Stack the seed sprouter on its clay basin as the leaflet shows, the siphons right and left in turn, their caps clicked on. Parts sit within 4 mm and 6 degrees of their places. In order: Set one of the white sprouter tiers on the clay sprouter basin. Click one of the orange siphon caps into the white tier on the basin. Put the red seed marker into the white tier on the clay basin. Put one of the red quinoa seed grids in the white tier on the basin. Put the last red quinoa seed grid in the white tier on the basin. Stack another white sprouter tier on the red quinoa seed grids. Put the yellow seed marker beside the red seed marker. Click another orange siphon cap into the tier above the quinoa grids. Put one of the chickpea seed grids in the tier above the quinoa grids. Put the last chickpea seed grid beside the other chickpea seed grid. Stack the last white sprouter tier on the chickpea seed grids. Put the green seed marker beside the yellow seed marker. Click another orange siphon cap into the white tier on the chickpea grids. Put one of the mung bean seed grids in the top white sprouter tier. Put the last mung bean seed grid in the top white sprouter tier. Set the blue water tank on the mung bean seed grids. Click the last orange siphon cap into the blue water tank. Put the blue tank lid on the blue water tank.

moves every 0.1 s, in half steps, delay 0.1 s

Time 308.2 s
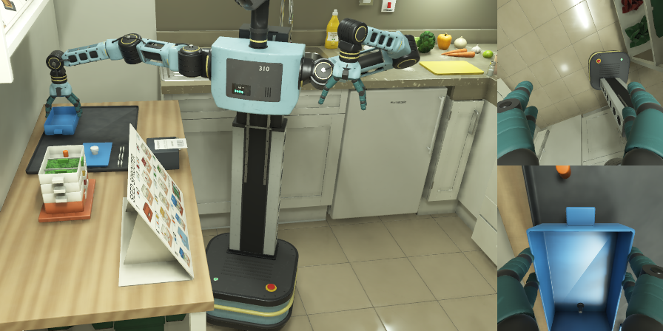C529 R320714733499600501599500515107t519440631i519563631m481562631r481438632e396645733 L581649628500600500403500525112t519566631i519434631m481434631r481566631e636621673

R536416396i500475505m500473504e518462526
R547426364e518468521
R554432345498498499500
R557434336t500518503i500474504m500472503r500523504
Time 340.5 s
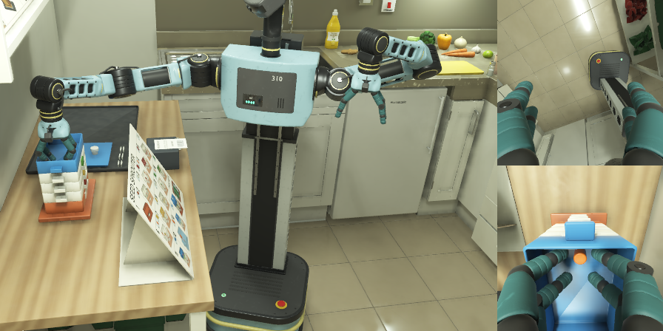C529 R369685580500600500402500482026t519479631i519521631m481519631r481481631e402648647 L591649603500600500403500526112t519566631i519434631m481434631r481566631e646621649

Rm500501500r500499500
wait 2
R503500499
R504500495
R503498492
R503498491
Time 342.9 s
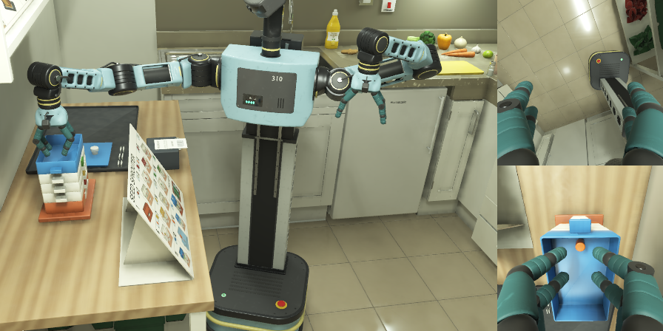C529 R369673579500600499402500482034t519475631i519525631m481525631r481475631e404643643 L591649603500600500403500526112t519566631i519434631m481434631r481566631e646621649

R497484639500502500500e453504643
R497508667
R499518680
R500526683503502497500
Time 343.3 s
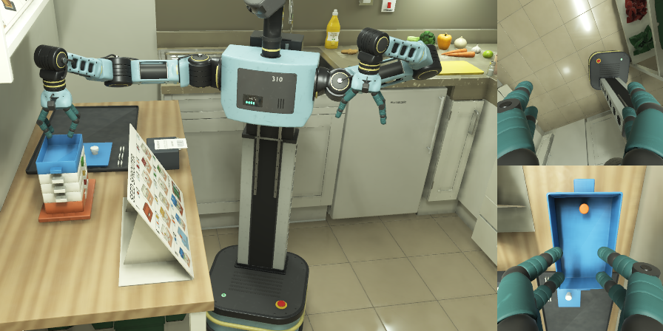C529 R369668596498600499402498482041t519471631i519529631m481529631r481471631e398643661 L591649603500600500403500526112t519566631i519434631m481434631r481566631e646621649

R503534680
R504554672503502497500e537468675
R503576665e551472661
R501594656501502496500
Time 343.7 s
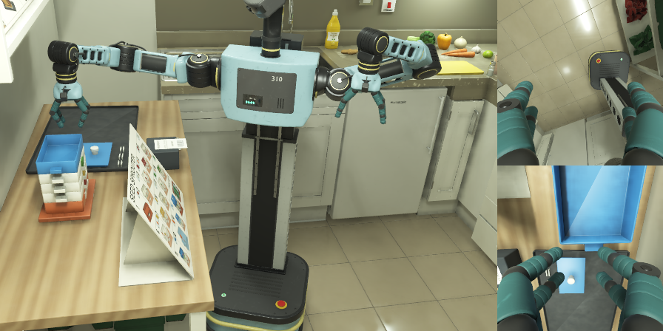C529 R368673623498600500401498483042t519471631i519529631m481529631r481471631e399640691 L591649603500600500403500526112t519566631i519434631m481434631r481566631e646621649

R501606651
R500612647499504496500
R502612643e568494595
R502610641e566498581
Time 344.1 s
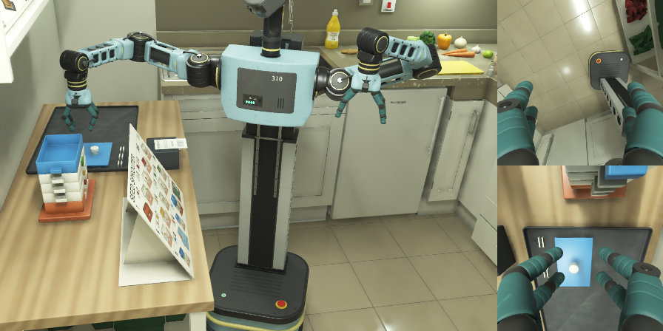C529 R368688647499600500401499484042t519471631i519529631m481529631r481471631e408636712 L591649603500600500403500526112t519566631i519434631m481434631r481566631e646621649

R503604635500502500500e562504569
R502588611e551502552
R502566584e535504534
R501538549
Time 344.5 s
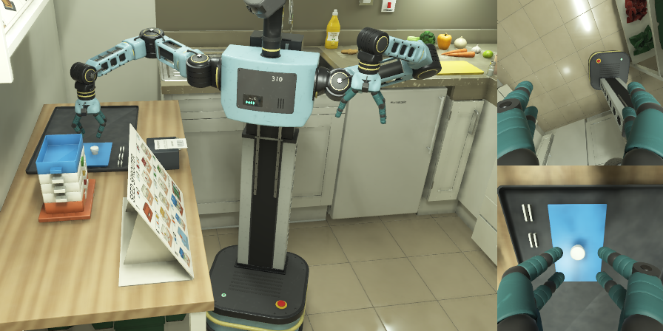C529 R367705667500600500401500485042t519471631i519529631m481529631r481471631e418636723 L591649603500600500403500526112t519566631i519434631m481434631r481566631e646621649

R501518526
hold
R501502503
hold
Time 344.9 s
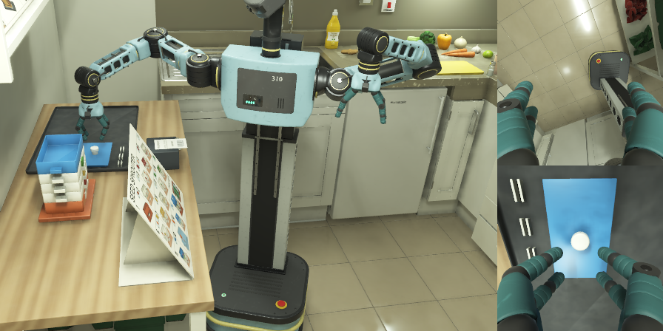C529 R367710674500600500401500486042t519471631i519529631m481529631r481471631e421637726 L591649603500600500403500526112t519566631i519434631m481434631r481566631e646621649

hold
hold
hold
R501500498
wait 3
R500514500
R501530498
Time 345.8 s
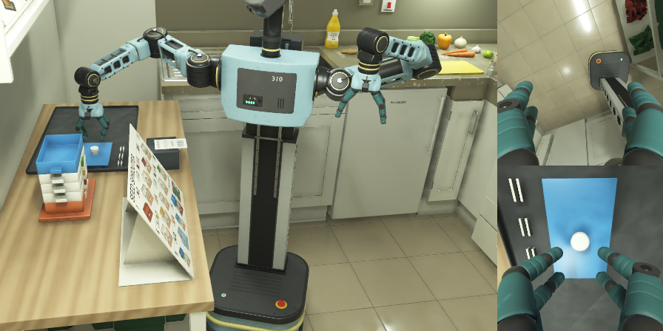C529 R367710673500600500401500486042t519471631i519529631m481529631r481471631e420637726 L591649603500600500403500526112t519566631i519434631m481434631r481566631e646621649

R501540498
R501544498
R500540500
R500534500
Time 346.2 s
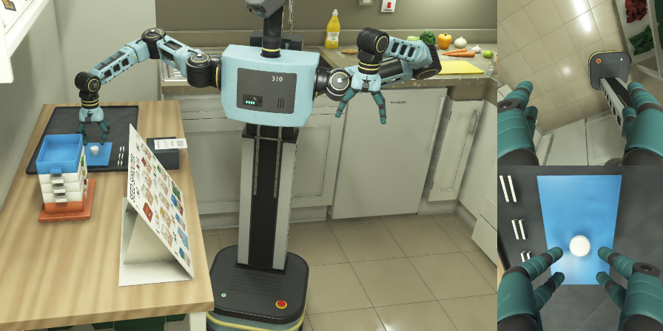C529 R367715673500600500401500485042t519471631i519529631m481529631r481471631e419637725 L591649603500600500403500526112t519566631i519434631m481434631r481566631e646621649

R502524501500500500500
hold
hold
Rt500506500i500494500m500494500r500506500
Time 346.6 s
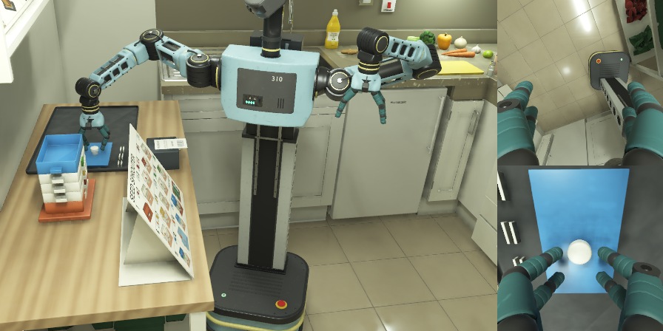C529 R367720673500600500401500486042t519471631i519529631m481529631r481471631e418638724 L591649603500600500403500526112t519566631i519434631m481434631r481566631e646621649

Rt500512500i500488500m500488500r500512500
Rt500502500i500497500m500497500r500503500
Rt500505499i500491498m500491498r500509498
Rt500508497i500486495m500487495r500513495
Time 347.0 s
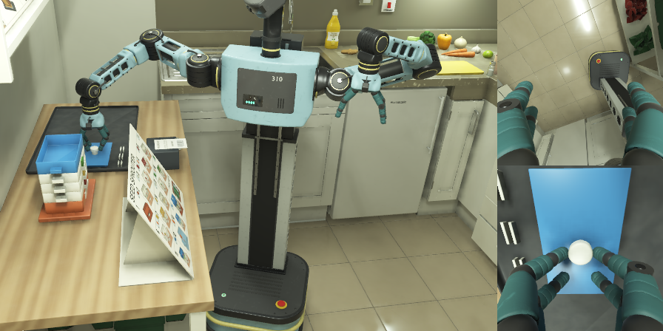C529 R367720673500600500401500486027t519479631i519523631m481522631r481478631e418638724 L591649603500600500403500526112t519566631i519434631m481434631r481566631e646621649

Rt500512496i500482494m500482494r500517494
Rm500487496
Rt500511497i500484495r500507498
hold
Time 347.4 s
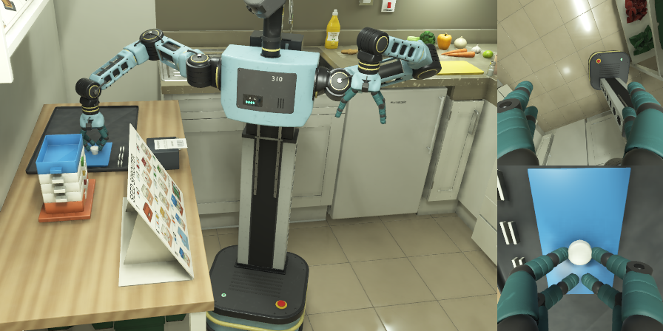C529 R367720673500600500401500486023t519480630i519520630m481507626r481492626e418638724 L591649603500600500403500526112t519566631i519434631m481434631r481566631e646621649

Rr500502500
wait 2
R500478500e503504503
R501454496
R504416482
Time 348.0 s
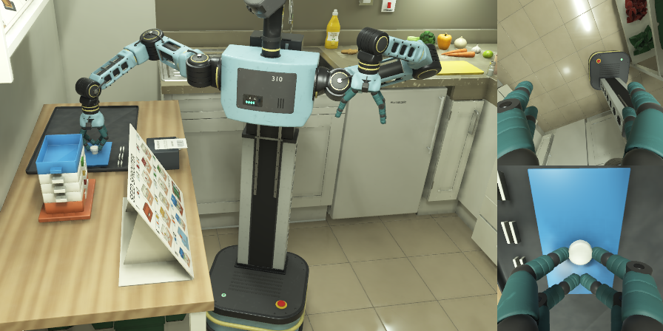C529 R367719673500600500401500486023t519481630i519520631m481507627r481493627e418638724 L591649603500600500403500526112t519566631i519434631m481434631r481566631e646621649

R506382466
R509356452e494480492
R511340440e486484485
R512332436e477486475
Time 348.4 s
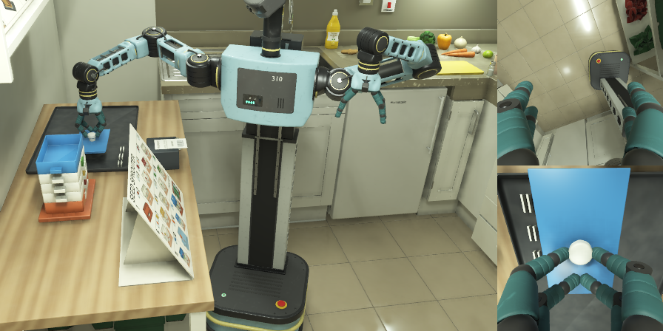C529 R368701668499600500401499486023t519481630i519520631m481507627r481493627e419635724 L591649603500600500403500526112t519566631i519434631m481434631r481566631e646621649

R514330431
R516336419
R519350400501498498500e452454427
R524388373e446446408
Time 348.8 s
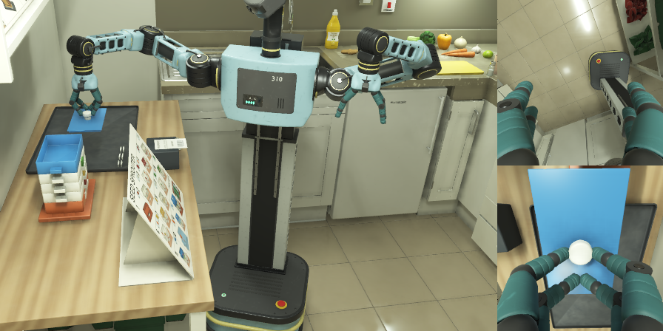C529 R370675657499600500401499486023t519481630i519520631m481507627r481493627e415633720 L591649603500600500403500526112t519566631i519434631m481434631r481566631e646621649

R529428347e442454390
R534464327e437480373
R534486323498498499500e439504363
R530498351e448528377
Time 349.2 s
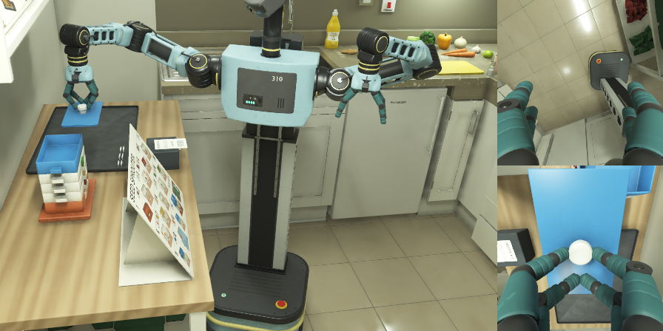C529 R374663634499600501401500485023t519481630i519520631m481507627r481493627e406626704 L591649603500600500403500526112t519566631i519434631m481434631r481566631e646621649

R524504385496498499500e459550396
R518504415e472554420
R513502435e484520437
R511502440
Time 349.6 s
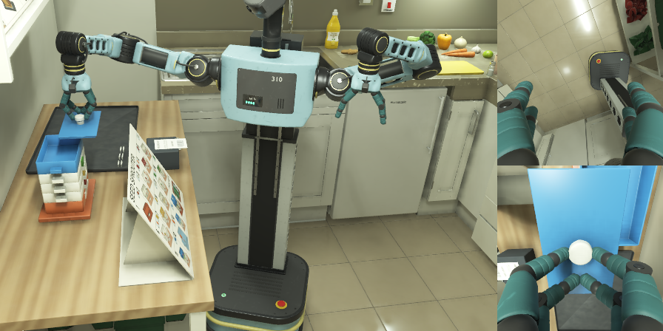C529 R377663616500600501401500483023t519481630i519520631m481507627r481493627e399631686 L591649603500600500403500526112t519566631i519434631m481434631r481566631e646621649

R513500428498500499500
R519498394
R526498369
R527500372
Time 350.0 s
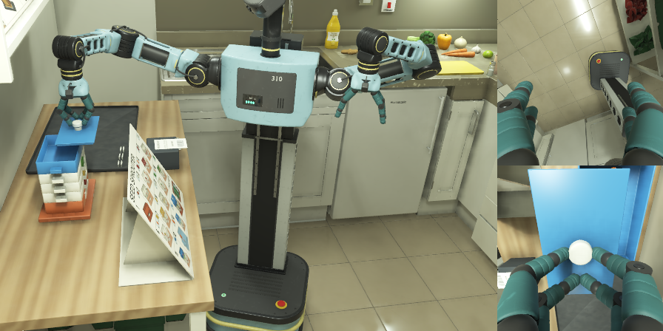C529 R378663604500600501401500484023t519481630i519520631m481507627r481493627e400623678 L591649603500600500403500526112t519566631i519434631m481434631r481566631e646621648

R524502398496496501500
R515502440
R507498475496498501500t500509497i500483494m500498499
hold
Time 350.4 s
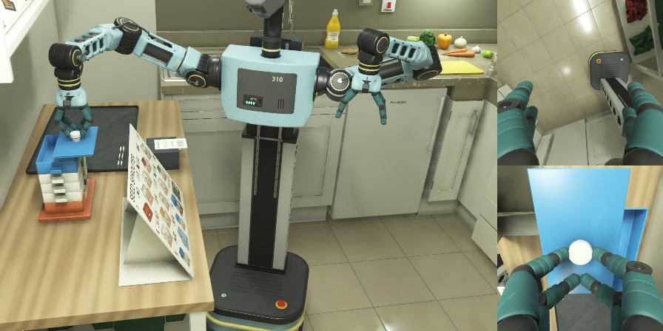C529 R382664589500600501402500482023t519481630i519520631m481507627r481493627e405613662 L591649602500600500403500526112t519566631i519434631m481434631r481566631e646621648

R502496501
R502498501
hold
R496500505
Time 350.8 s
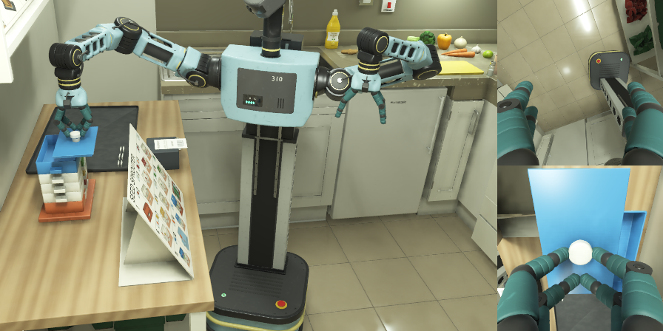C529 R382664588500600500402500482023t519481630i519520631m481507627r481493627e406613661 L591649603500600500403500526112t519566631i519434631m481434631r481566631e646621648

R480504514
R459508526499500502500
R438512535
R429516543499500504500
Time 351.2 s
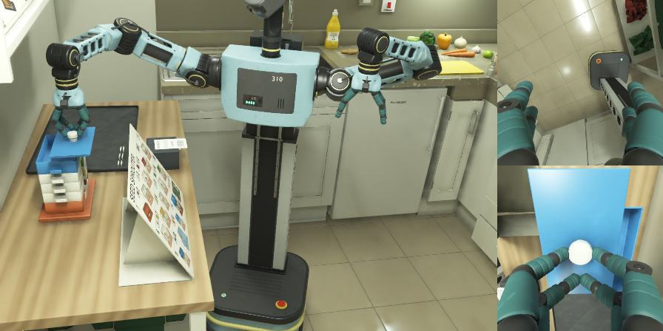C529 R378665590500600500402500482023t519481630i519520631m481507627r481493627e405614662 L591649603500600500403500526112t519566631i519434631m481434631r481566631e646621648

R430522541
R445526535
R464528523
R483524513
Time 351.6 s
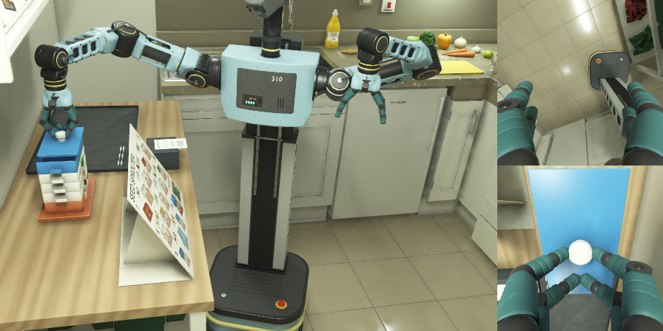C529 R368668596499600499402499482023t519481630i519520631m481507627r481493627e403617664 L591649603500600500403500526112t519566631i519434631m481434631r481566631e646621648

R494516506
hold
hold
hold
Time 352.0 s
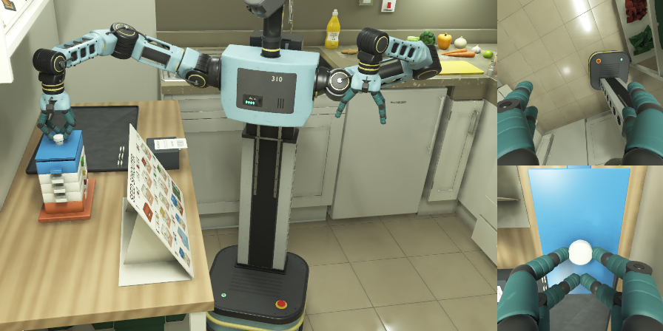C529 R366671597498600500402498482023t519481630i519520631m481507627r481493627e402619665 L591649603500600500403500526112t519566631i519434631m481434631r481566631e646621648

hold
hold
hold
R503498503
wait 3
R503500503
R501506503500498500500
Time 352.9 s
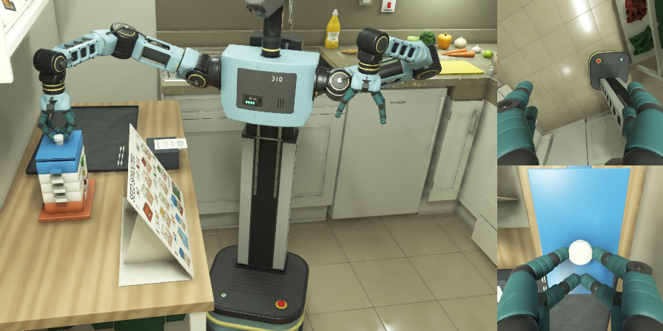C529 R366671597498600500402498482023t519481630i519520631m481507627r481493627e402619665 L591649603500600500403500526112t519566631i519434631m481434631r481566631e646621648

R501512503
R501516503
R501516503
R503508503
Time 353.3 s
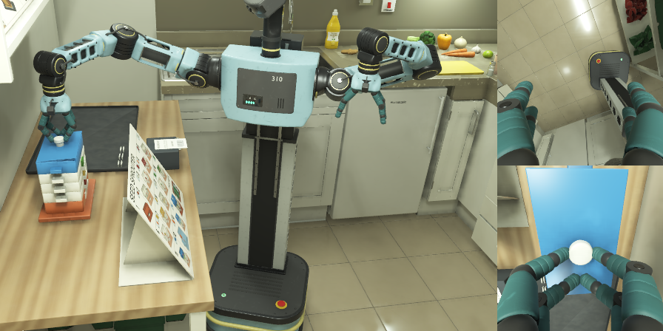C529 R366673597498600500402498482023t519481630i519521631m481507627r481493627e402619665 L591649603500600500403500526112t519566631i519434631m481434631r481566631e646621648

R501504503
R501502503
hold
hold
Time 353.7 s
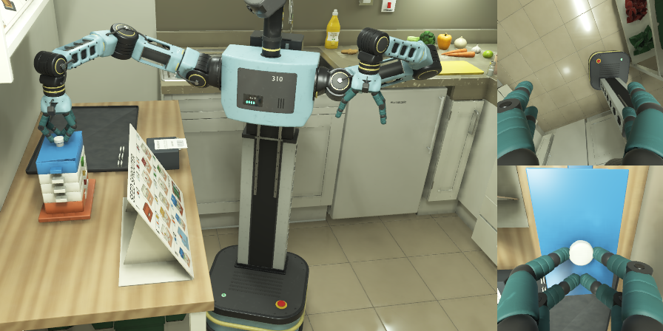C529 R366673597498600499402498482023t519482630i519521631m481507627r481493627e402619665 L591649603500600500403500526112t519566631i519434631m481434631r481566631e646621648

hold
R501500504
R499500504
R497500503
Rt500507498i500481493
R497500501
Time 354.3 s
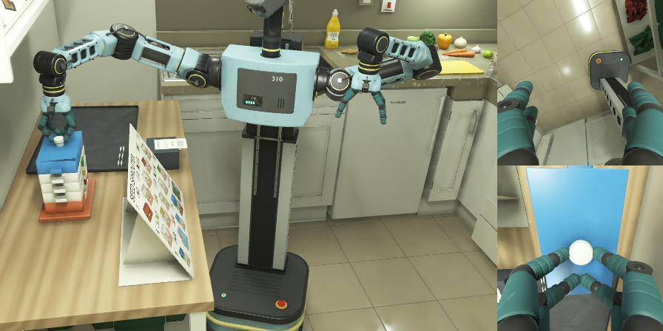C529 R366673597498600499402498482023t519482630i519521631m481507627r481493627e402619666 L591649603500600500403500526112t519566631i519434631m481434631r481566631e646621648

hold
hold
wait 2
R501492503499500502500
R501482503
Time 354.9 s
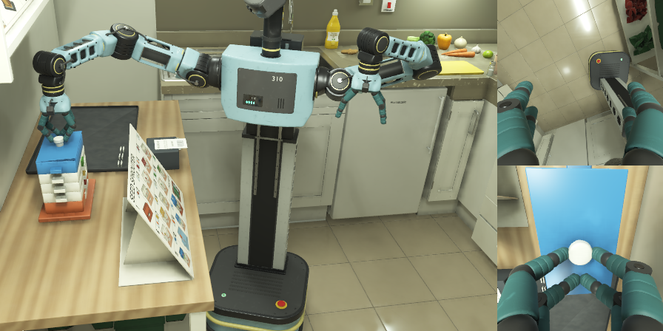C529 R366673597499600500402499482023t519481630i519520631m481507627r481493627e402619665 L591649603500600500403500526112t519566631i519434631m481434631r481566631e646621648

R509474499
R520468492499500502500
R540470483501500504500
R556472475500500506500
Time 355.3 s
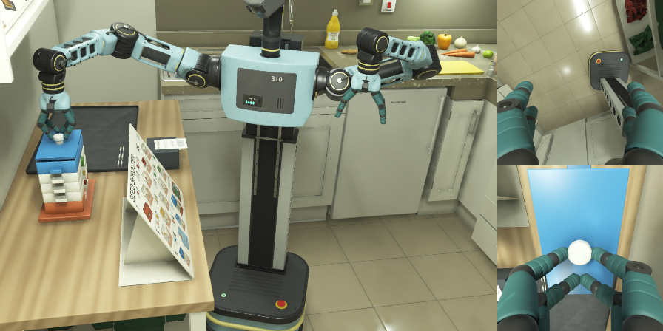C529 R366670596498600499402498482023t519480630i519520631m481507627r481493627e402618665 L591649603500600500403500526112t519566631i519434631m481434631r481566631e646621648

R567476469500500506500
R569476467498500506500
R566478471498500506500
R556482475
